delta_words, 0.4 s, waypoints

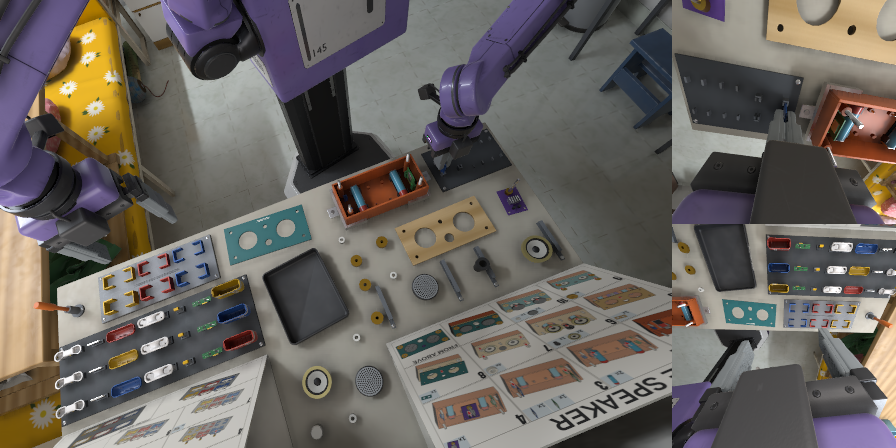R -328 399 155, 0 100 0, -84 0 -54, 94. L 164 643 390, 0 100 0, -94 0 -35, 4. Base. Camera 685, -10 93 36, 99 11 0

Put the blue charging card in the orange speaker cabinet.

L left 1 up 43 close 4 B500500500
